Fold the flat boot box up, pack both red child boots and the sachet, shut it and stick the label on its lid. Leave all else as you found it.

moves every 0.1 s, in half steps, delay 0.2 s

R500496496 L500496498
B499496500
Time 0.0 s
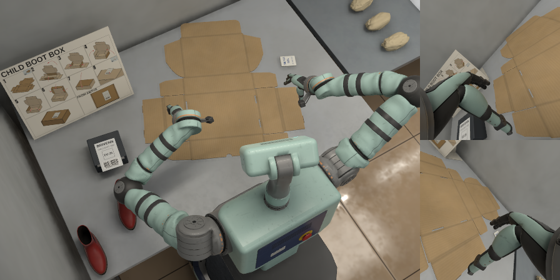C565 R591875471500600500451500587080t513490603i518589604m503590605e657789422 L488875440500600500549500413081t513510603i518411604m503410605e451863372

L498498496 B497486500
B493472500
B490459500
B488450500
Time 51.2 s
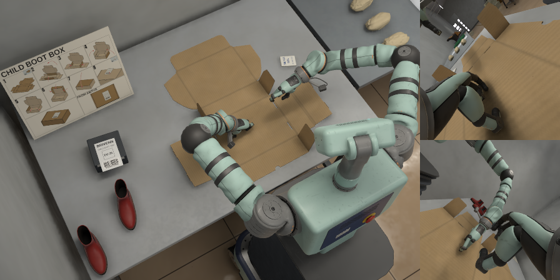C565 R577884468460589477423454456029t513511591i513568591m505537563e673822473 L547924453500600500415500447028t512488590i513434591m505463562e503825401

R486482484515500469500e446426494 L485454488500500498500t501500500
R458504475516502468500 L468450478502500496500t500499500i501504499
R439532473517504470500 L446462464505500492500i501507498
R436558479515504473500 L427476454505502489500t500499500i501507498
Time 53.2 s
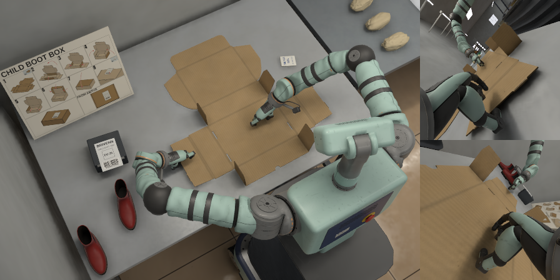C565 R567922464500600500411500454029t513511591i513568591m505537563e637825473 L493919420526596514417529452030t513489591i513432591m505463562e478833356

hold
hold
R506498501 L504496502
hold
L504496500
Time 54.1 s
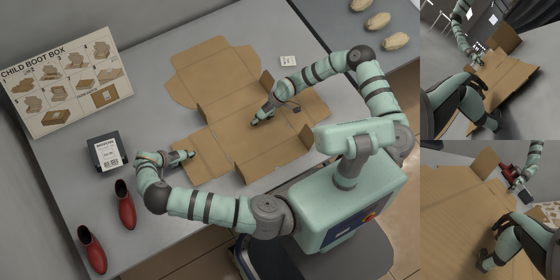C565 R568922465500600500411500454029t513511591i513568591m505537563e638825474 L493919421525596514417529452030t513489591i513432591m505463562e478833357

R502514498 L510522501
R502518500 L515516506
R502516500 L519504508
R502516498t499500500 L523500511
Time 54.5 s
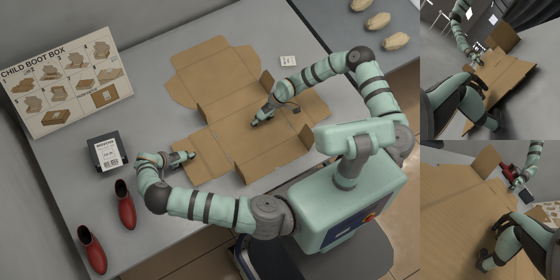C565 R568923464500600500411500454029t513511591i513568591m505537563e638827474 L494922421525596514417529452030t513489591i513432591m505463562e478835358

L523498513502500498500e501500512
Ri500499501 L513488509507500487500
L504476504513500475500
L502466502515500475500
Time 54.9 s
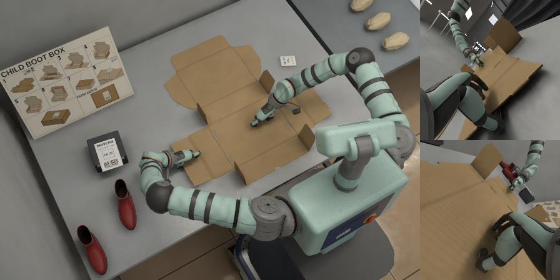C565 R568924465500600501411501454028t513511591i513568591m505537563e637827474 L499922423525596515417530453030t513489591i513432591m505463562e479835360

L506460503512500479500
L511452505510500479500
Ri500499502 L517446510510500479500
L525442515507500487500
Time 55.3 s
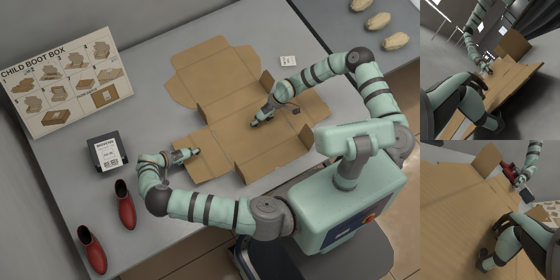C565 R568924465501600501411501454028t513511591i513568591m505537563e637827474 L500916424541588524424547456030t513489591i513432591m505463562e478838357

L532438518502500496500t499499499
L538436520
L544438525498502502500
Ri500500502 L549442528
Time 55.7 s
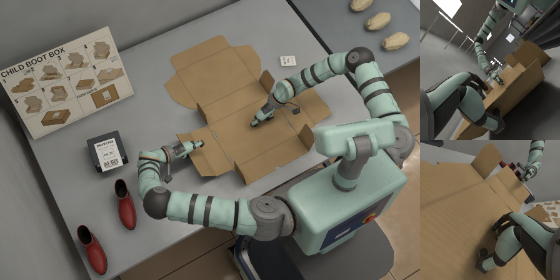C565 R567924464500600501411501454029t513511591i513567591m505537563e637827474 L505903427549582529429557459030t513490591i513432591m505463562e477833354

L555448530500500502500e504468517
Rt500500499 L557458532
L561466535498500502500
L564474537498500502500
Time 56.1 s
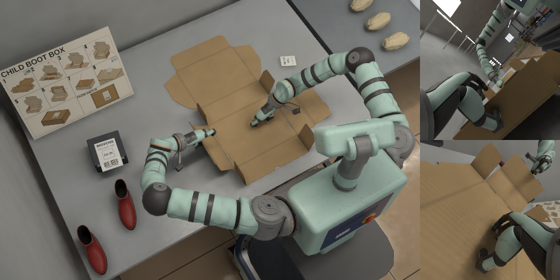C565 R567924464500600500411500454028t513511591i513567591m505537563e637827474 L515891432548583528427555459029t513489590i513432591m505463562e477825355

L566482537498500504500
L568492538497500508500
L563498535495500510500t501500500
Ri499501502 L532492518495500510500
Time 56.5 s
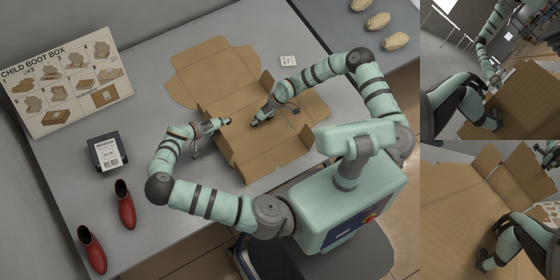C565 R567924465500600500411500454028t513511590i513567591m505537563e637828474 L529886440546585526426553458029t512489590i513432591m505463562e479822362

R502514498 L502480498495500511500
R502502498 L489466487490500519500
R504486500 L493456487485500527500
R513462506500500502500 L514468500483498530500
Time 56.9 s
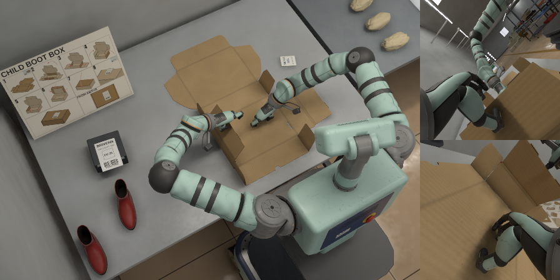C565 R568924464500600500411500454028t513511590i513568591m505537563e637827474 L536884444539589523422545456029t513489590i513432591m505463562e482817368

R527442511498498504500t500499500i500500499 L537490514483498530500
R550450522495498508500 L551520530482498532500
R571468534495498510500 L554546542483496530500
R584482541495498511500 L546566539487496525500
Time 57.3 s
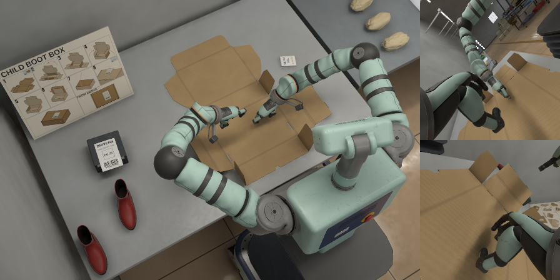C565 R569918466499600500411499454028t513511590i513568593m505537563e642822474 L537879444522597513416526451029t513489590i513432591m505463562e489800374

R590490546493500511500 L533580528492498517500
R590492546493498511500 L517592512495498508500
R588490544493498511500 L506598501
R586488542493498511500 L500600496502500500500
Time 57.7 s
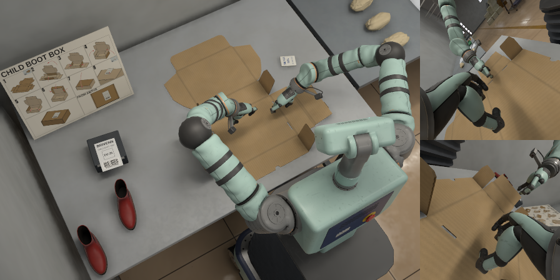C565 R587912475490599495412489453029t513511591i513568592m505537563e663824475 L547893452501600501415501448029t513489590i513432591m505463562e504799393

R586490542493498511500 L498592496
R586492544495498511500 L498570496
R582496541495500511500 L500544498
R565508531495500510500 L500520498
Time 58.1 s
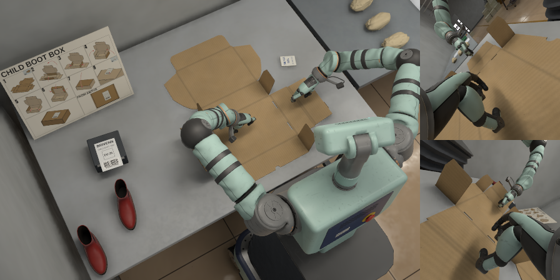C565 R606910485481598489415479452029t513511591i513568592m505537563e680827471 L547915453500600500415500448029t513489590i513432591m505463562e504817400

R548524523497498506500
R527540513
R512546503500500500500
R504528500
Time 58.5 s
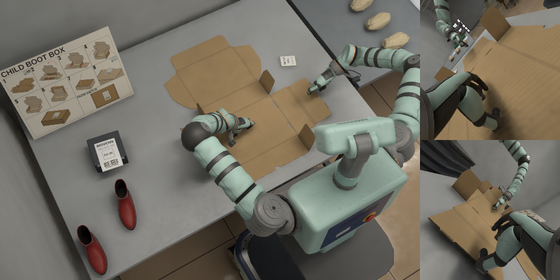C565 R621913494474596486417471453029t513511591i513568592m505537563e686832469 L548921453500600500415500448029t513489590i513432591m505463562e503823400

R502508498
hold
hold
hold
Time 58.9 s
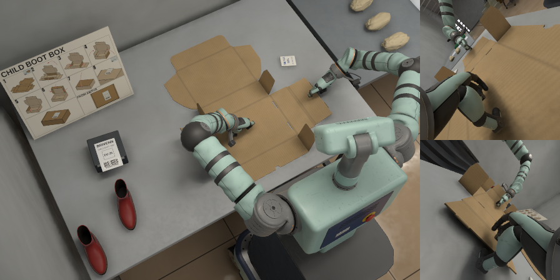C565 R623919495474595485417470453029t513511591i513568592m505537563e684837469 L547921453500600500415500447029t513489590i513432591m505463562e503822400

R498496498
R496496498 L498498496
R494494495 L496498496
hold
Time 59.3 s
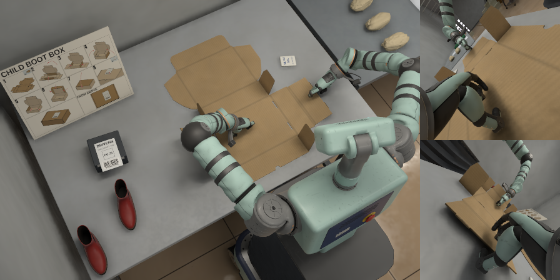C565 R623919495474596486417471453029t513511591i513568592m505537563e684837469 L547921453500600500415500447029t513489590i513432591m505463562e503822400

hold
L500498496
hold
R498504498 L500502498
R496516496 L500510498
R493520491 L500516498
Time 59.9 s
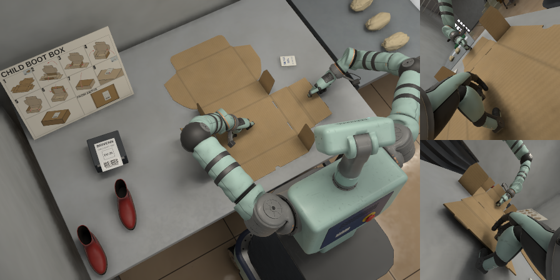C565 R622919494474596486417471453029t513511591i513568592m505537563e684837469 L547922453500600500415500447029t513489590i513432591m505463562e503823400

R485510488 L500518498
R481500488500500498500t500501500 L498516498
R477500487
R481496490495500506500 L498516498498500500500
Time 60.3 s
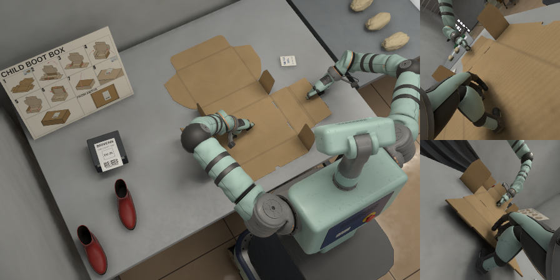C565 R621922493474596486417471453029t513511590i513568592m505537563e683839470 L547924453500600500415500447029t513489590i513432591m505463562e503825401

R490484495488500519500 Lt499501500i500501501
R496472500485500527500 L500516498t499501501
R494464499487500525500t500499500
R490456497490500521500 Lt499501501i500501502
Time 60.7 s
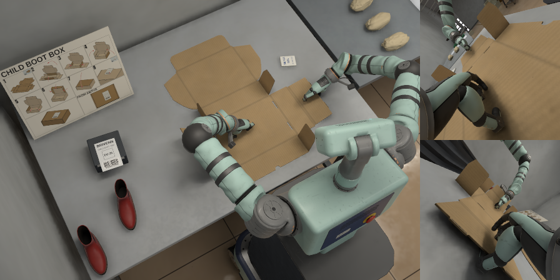C565 R617921491469593482419464454028t513512590i513568592m505537563e682841470 L547924453499600500415499447029t513488590i513432590m505463562e504825401

R487450493490500521500
R481444490490500517500
R473440485
R464438482t500501500e508458501
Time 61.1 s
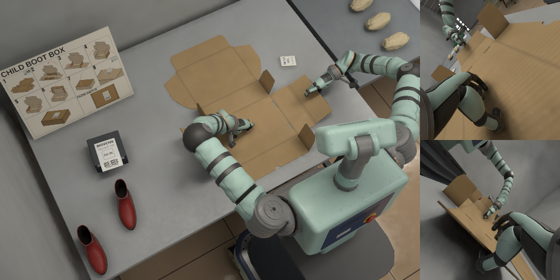C565 R615912490453584474427446458029t513510591i513568592m505537563e684842469 L547924453499600500415499447029t513489591i513433591m505463562e504824401

R458436477500500498500 Lt498501500i500500502
R454438475
R449444472500500498500
R445452470
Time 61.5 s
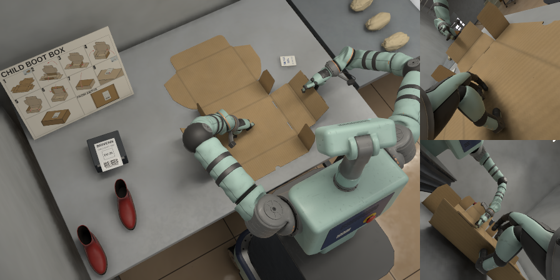C565 R608899486451583472428444459029t513511591i513568592m505537563e686834469 L547924453499600500415499447029t513489591i513433591m505463562e504825401

R439460467500500498500
R435468465502500498500 Lt498500500i499499502
R433476465502500496500
R432486462503500494500t500501499 Li499498502
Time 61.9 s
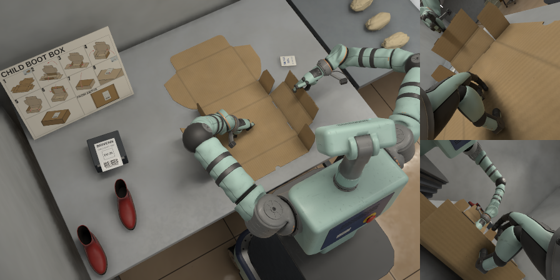C565 R599890480452583472427445459029t513511591i513568592m505537563e685828469 L548924453499600500415499447029t513490591i513433591m505463562e504825401

R432496462505500492500
R447498472505500492500 L496502496
R479492490505500492500 L496470496
R508478501505500489500 L498436498t500499500i500499502
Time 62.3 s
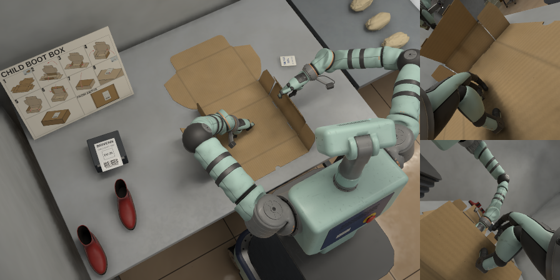C565 R582886471456586475425449457028t513512590i513568592m505537563e677826472 L548924453500600500415500447029t513489590i513433591m505463562e504825401

R520464500510500483500 L502416496t501500500i500501499
R519456492512500479500e493428491 L505430494
R510452485515500475500t500499500 L503466494t501500500
R502462486513498477500 L498492498
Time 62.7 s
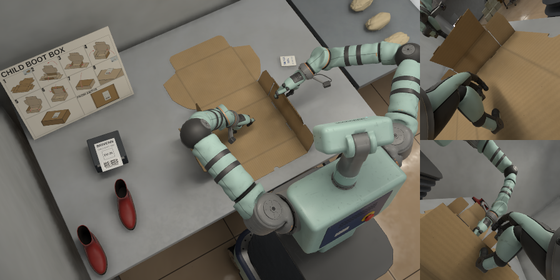C565 R581884471463590478421457456028t513512590i513568592m505537563e676819472 L547915453500600500415500447030t512489591i513431593m505463562e504814399

R497480494
R498494498500500496500 L498498500
hold
hold
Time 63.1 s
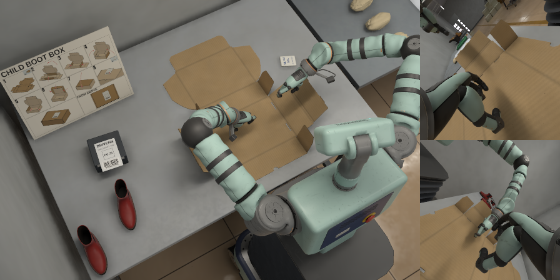C565 R583875469477597487416474452028t513511590i513568592m505537563e673806470 L547909452500600500415500447029t513489591i513432592m505463562e504811399

hold
hold
hold
hold
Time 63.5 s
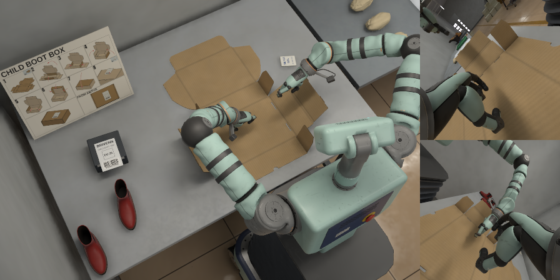C565 R584875469478597487416474452028t513511590i513568592m505537563e673805469 L547909453500600500415500447029t513489591i513432592m505463562e504811398

hold
R502498496
hold
L500498498
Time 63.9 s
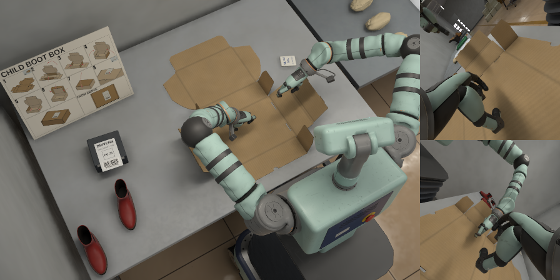C565 R583875469478597487416474452028t513511590i513568592m505537563e673805469 L547909453500600500415500447029t513489591i513432592m505463562e504811399

Lt501501502i500498503m500501502
Lt502506509i501492510m500497517
Lt501513513i502484513m499479536
Lt500519510i503482508m498458538
Lt499516504i504490503m499451525
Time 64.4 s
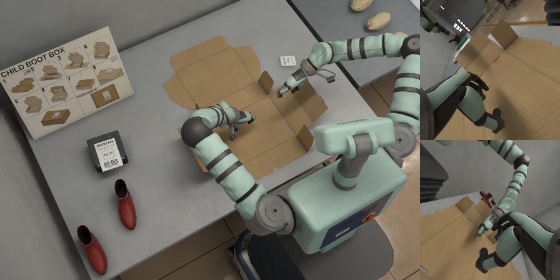C565 R584875469478597487416474452028t513511590i513568592m505537563e674805469 L547909453500600500415500447030t513490592i513431594m505464564e504811399

Lt500508501i504496500m500469509
Lt499503500i502499500m500483501
Lt499501500m500493500
hold
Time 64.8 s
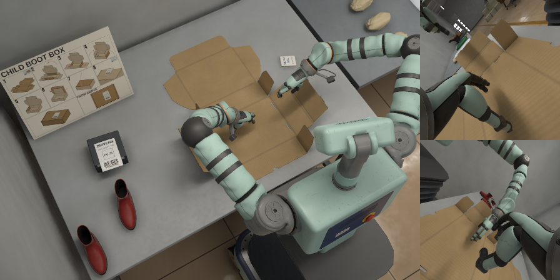C565 R584875469478597487416474452028t513511590i513568592m505537563e674805469 L547909453500600500415500447081t514509603i517412604m503417606e504811399

Rt501499502i500502503m500500502
Rt502494509i501508510m499503517
Rt500487513i502516513m498521536
Rt497481510i503517508m498542538
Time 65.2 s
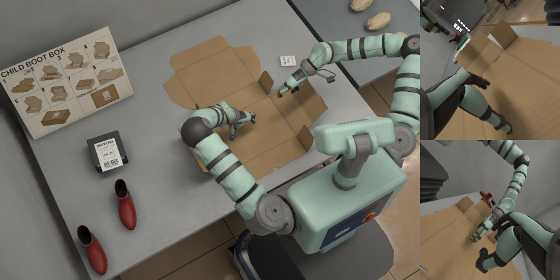C565 R584875469478597487416474452029t513511591i513569592m505536563e674805469 L547909453500600500415500447081t513510603i518411604m503411606e504811399

Rt499484505i505509503m499549525
Rt501492501i504505500m500531509
Rt501497500i502502500m500517501
Rt500499500m500507500
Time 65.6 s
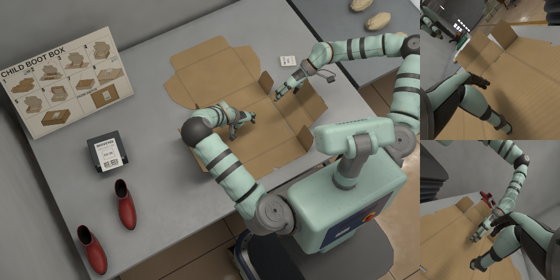C565 R584875469478597487416474452074t512493604i516587604m503572605e674805469 L547909453500600500415500447081t513510603i518411604m503411606e504811399

hold
R505500490502500498500
R514506479502500496500t499502501i500498501m500499500 L502496498
R526512465505500492500t499508501i500492501m500493499 L506498501500498500500
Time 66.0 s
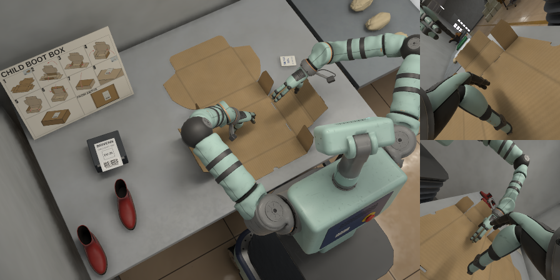C565 R584875469478597487416474452080t513490603i518589604m503589606e674805469 L547909453500600500415500447081t513510603i518411604m503411606e504811399

R540518450507500489500t500513501i500488501m500489499 L506500501
R551526435507500487500t500512500i500488500m500489499 L506504501502498500500
R556530426508500485500t500511500i500489500m500488500 L506506501502496500500t500498501i500502501m500502500
R559532424510502483500t500512500i500489500m500488500 L506510501t500492501i500508501m500508499
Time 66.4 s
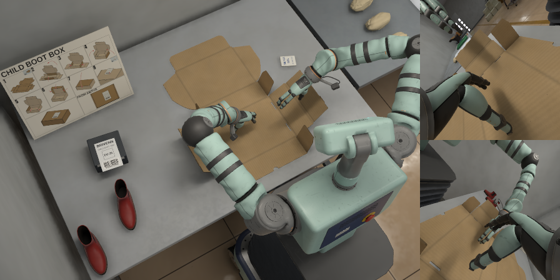C565 R590879462483598490415480452072t513497605i518581606m503583605e677802467 L548909453500600499416500447081t513510603i518411604m503411606e505811399

R556534428510502483500t500514500i500488500m500488500 L506512501500498500500t500488501i500512501m500511499
R547536439506500485500i500490500m500489500 L506512501500496500500t500488500i500512500m500511499
R535540454505498489500t500506500i500497500m500499500 L504512500t500489500i500510500m500512500
R521544470503500492500t500499500i500498500m500499500 L504512500502498500500t500498500i501500500m500502500
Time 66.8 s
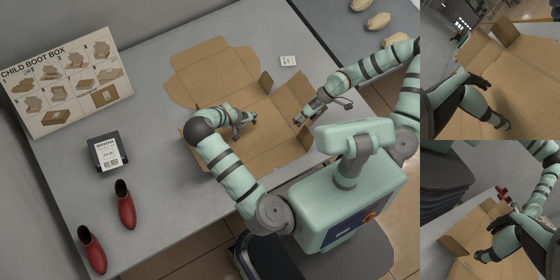C565 R603887447494600498413493452044t513511605i518567606m503568605e678794464 L549912454500600500417500445073t513503605i517419606m503418605e505813400

R510548485500500496500t500499500i500498500m500499500 L504512500t500489500i500506500m500505500
R505550492t500509498i500492498m500495499 L502512500t500495500i500503500m500503500
R502548496t500501500i500499500m500499500 L500510498m500505501
R500530498t500503500i500498500m500499500 L500506496t500497500i500502500m500502500
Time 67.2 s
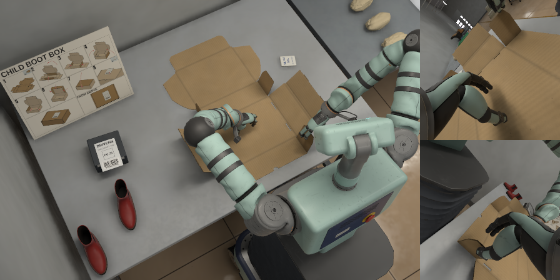C565 R608897440499600500413499452035t513515605i518562606m503564605e670795466 L550915454500600500418500443056t513494605i518426606m503426605e506816401

R498508498t500498501i500503501m500499501 L500502498t500487498i500508499m500504499
L500500498t500499500i500501500m500501500
Rt500499500 Lt500504500m500501500
Li500497500
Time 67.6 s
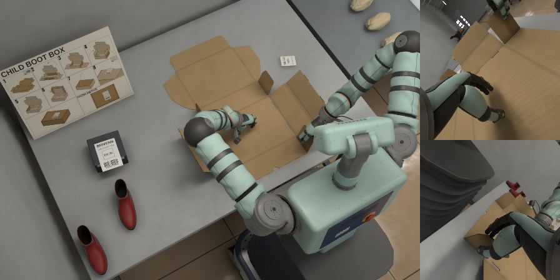C565 R609904440500600500413499451029t513519604i518559605m503562605e667801469 L550917455500600500418500443043t513486604i518432605m503430605e506818402

R500498498
hold
hold
R500496498
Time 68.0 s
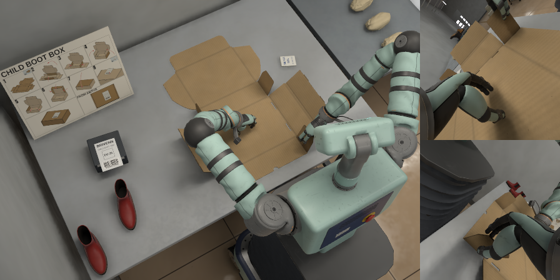C565 R609904440500600500413500451030t513518604i518560606m503561606e666801469 L550917455500600500418500443046t513490604i518432605m503431605e506818402

R500496500
hold
hold
Rt500502500i500497500m500497500 L500506498
Rt500505500i500494500m500494500 L500516498
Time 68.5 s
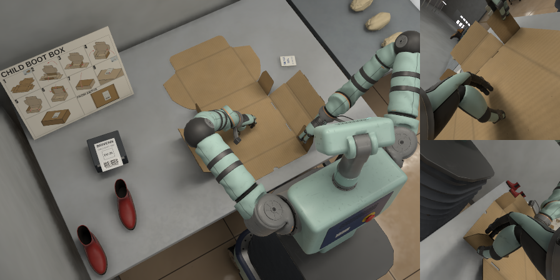C565 R609904440500600500413500451030t513518604i518560606m503561606e667801469 L550917455500600500418500443047t513490604i518431605m503431605e506818402

L500518498
Rt500504500i500496500m500495500 L500516496
Ri500497499m500498499 L498512496
Rt501508498i500493498m500497499 Lt500499500
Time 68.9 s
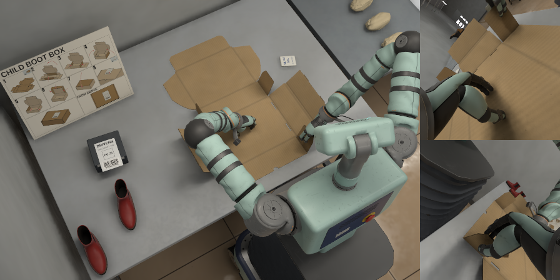C565 R609904440500600500413500451020t513522604i518555606m503556606e667801469 L551920455500600501418500443047t513491604i518432605m503432605e506821402

Rt500503500i500495500m500495500
Rt500503500
Rt499501501i500498501m500496500 Lm500499501
Rt499503500i500495500m500495500 Li500499501
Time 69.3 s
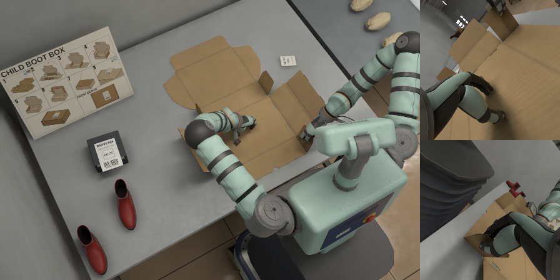C565 R609904440500600500413500451011t513527604i518550605m503551605e667801469 L551920455500600501418500443047t513491604i518432605m503432605e506821402

Rt500504500i500495500m500495500 Lt500499501
Rt500504500i500494500m500495500
Rt500504500m500495500 Lm501499501
Rt500502500m500498500
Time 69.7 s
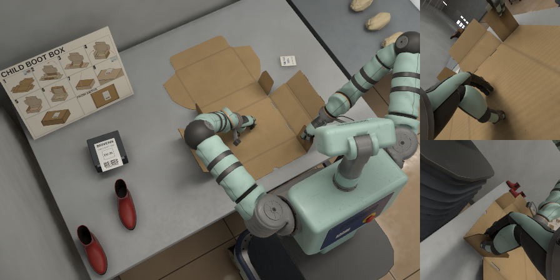C565 R609904440500600500413500451003t513530604i518545606m503546605e667801469 L551920455500600501418501443047t513490604i518432606m503432605e506822402

Rt501509497i499493497m500497498 Lt500499500
Rt502518492i499488494m501495496
Rt503524489i499485492m501493496
R496494502
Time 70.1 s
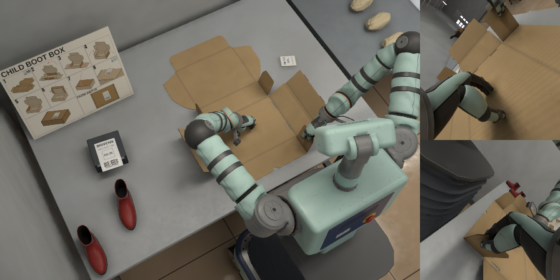C565 R609904440500600500413500451000t513531605i518543606m503544606e667801469 L550920455500600501418500443046t513490605i518432606m504432605e506821402

R491490507500500498500i498484493 Li500498500
R486486515498500498500m500492496
R481482522496500498500
R479484530494500497500
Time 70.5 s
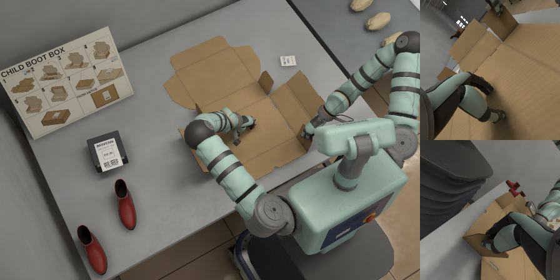C565 R608903441500600500413500451000t513532604i517543605m504543605e666801469 L550920455500600501418500443046t513490605i518432606m504431605e506821402

R472484537494500497500
R467488543494500497500 L500512496498500500500m500499500
R467496547494500497500 Li500499499
R466502549494500497500
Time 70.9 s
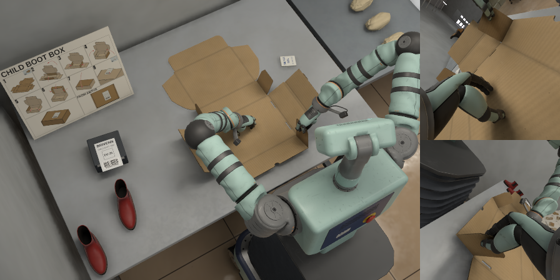C565 R603900448503600495413500451000t513532604i517542605m504543605e668801469 L550920455500600501418500443046t513489605i517431606m504431605e506821402

R468512551494502497500 Li501500500
R472522549494502497500 Lm500500501
R475530546494500497500 Lt501501500i500501501
R478538540494500495500 Li500502500
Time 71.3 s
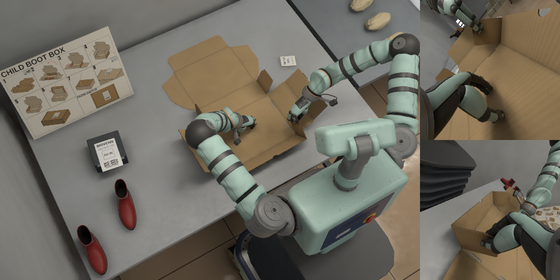C565 R596901457505599489413500451000t514533604i517542605m504543605e665806472 L551920455499600500418500443047t512489605i518430605m503431605e506821403

R482542534496500496500 Lm500500501
R487540525496500498500
R492536517 Lt502501500
R497526508498500500500t501511496i500492497m500496498
